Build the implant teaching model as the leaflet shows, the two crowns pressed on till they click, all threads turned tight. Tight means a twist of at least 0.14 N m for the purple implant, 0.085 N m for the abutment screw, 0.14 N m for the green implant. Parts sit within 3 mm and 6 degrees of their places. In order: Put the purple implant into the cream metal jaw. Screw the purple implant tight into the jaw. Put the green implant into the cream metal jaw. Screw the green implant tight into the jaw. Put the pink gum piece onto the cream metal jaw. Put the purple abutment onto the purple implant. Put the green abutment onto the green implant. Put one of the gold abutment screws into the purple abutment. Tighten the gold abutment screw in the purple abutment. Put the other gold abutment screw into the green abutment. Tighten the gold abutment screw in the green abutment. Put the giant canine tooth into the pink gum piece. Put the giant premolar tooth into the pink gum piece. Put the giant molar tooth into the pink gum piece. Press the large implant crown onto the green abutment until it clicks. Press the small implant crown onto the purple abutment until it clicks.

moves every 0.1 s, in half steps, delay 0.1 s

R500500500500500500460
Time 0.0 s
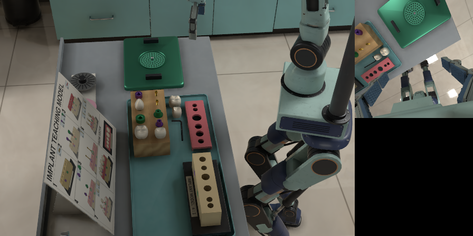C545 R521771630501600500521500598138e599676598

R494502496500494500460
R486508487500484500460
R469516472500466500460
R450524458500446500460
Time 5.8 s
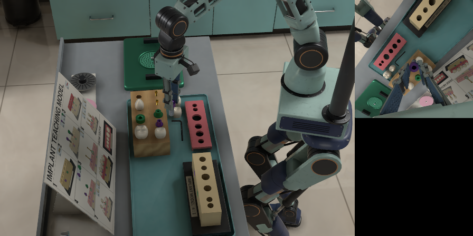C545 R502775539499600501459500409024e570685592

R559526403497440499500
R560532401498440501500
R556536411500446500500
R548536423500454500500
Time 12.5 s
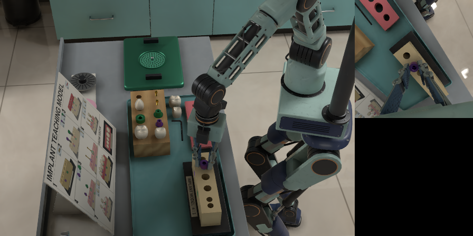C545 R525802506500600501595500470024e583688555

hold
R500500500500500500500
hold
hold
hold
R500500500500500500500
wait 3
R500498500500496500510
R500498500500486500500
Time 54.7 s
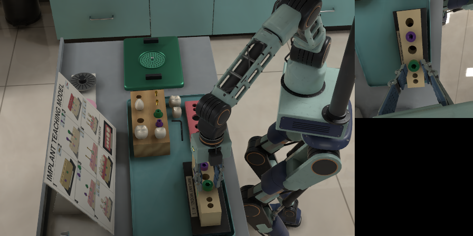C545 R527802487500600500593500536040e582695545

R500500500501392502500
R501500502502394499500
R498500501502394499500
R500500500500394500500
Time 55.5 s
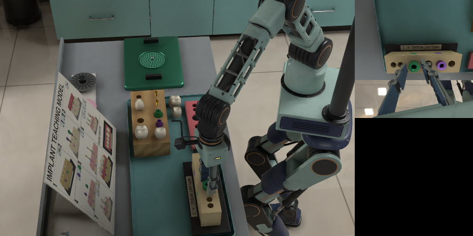C545 R527802486500600499457500590040e573695552

R500500500500394500500
R500502500500394500500e485502511
R500502500502394499500
R500500500502394499500
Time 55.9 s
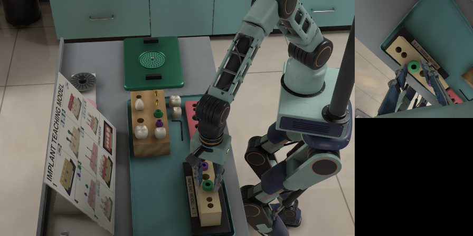C545 R527802487500600500405500530040e569695555

R498500501500394500500
R500500500500392500500
R500500500500392500500
R500500500500394500500
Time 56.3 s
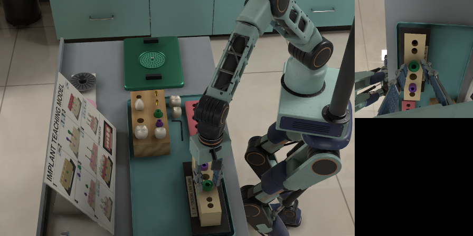C545 R527802487501600500413501450040e564697558

R501500502501394502500
R500502500501394502500
R500502500500394500500
R500500500500394500500
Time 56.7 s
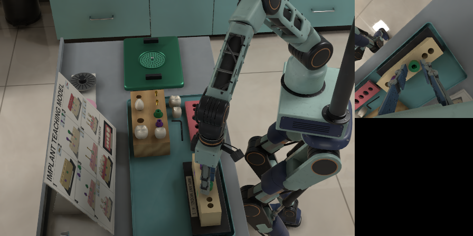C545 R527802487500600500477500403040e559699561

R500500500500400500500
R500500500500438500500
hold
hold
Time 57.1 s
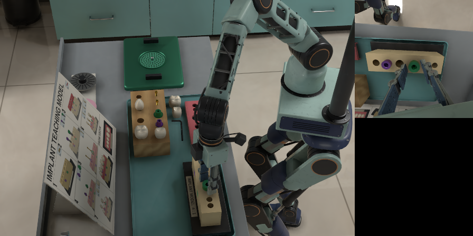C545 R527802487500600500543500410040e554701564

hold
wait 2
R500502500
R500504500
hold
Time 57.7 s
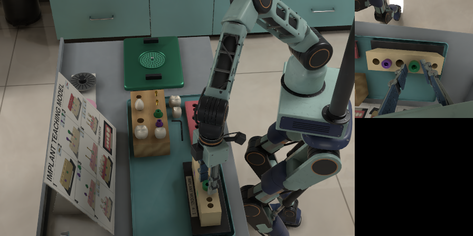C545 R527802487500600500543500410040e554701564

hold
hold
R500500500500502500460
R500500500500510500500
R500500500500548500500
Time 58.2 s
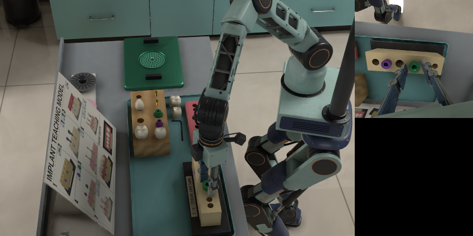C545 R527802487500600500543500410038e554701564

R498500501500588500500
R498500501500604500500
R500500500500608500500
R500500500500608500500
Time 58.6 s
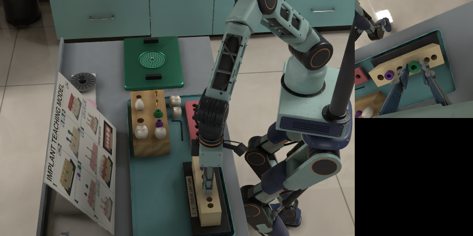C545 R527803486500600500488500401029e558699562

R500500500500608500500
R501500502500606500500
R501500502500606500500
R501500502500606500500
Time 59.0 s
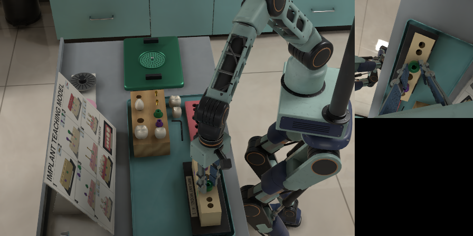C545 R527803486500600500419500441029e563697558

R500500500500608500500
R500498500499606498500
R500498500499608498500
R500498500500608500500
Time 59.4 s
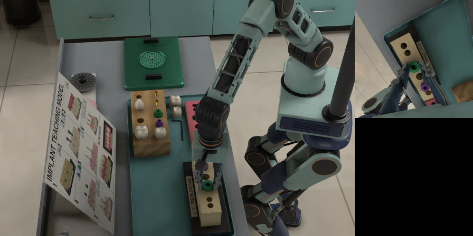C545 R527803486500600500402500519029e568696555

R500498500500608500500
R500498500498606501500
R500498500498606501500
R500498500497608499500
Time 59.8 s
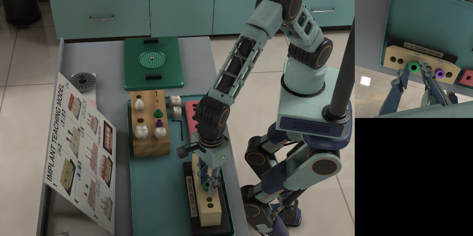C545 R527803487500600500447500585029e572695552

R500498500497608499500
R500498500498608501500
R502498499498606501500e527500482
R502498499498606501500
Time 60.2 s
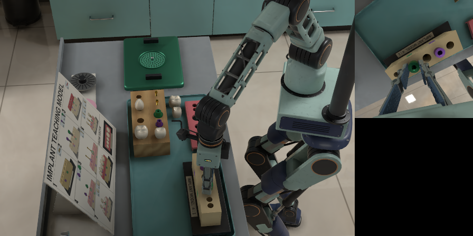C545 R527803487500600500527500596029e576695548

R502498499498608501500
R502498499498608501500
R502498499498608501500
R502498499498606501500
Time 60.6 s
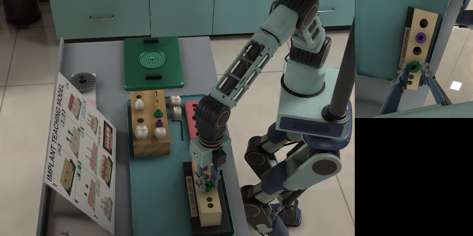C545 R527803487500600500589500546029e581696544

R502498499500598500500
R502498499500560500500
R502498499500520500500
hold
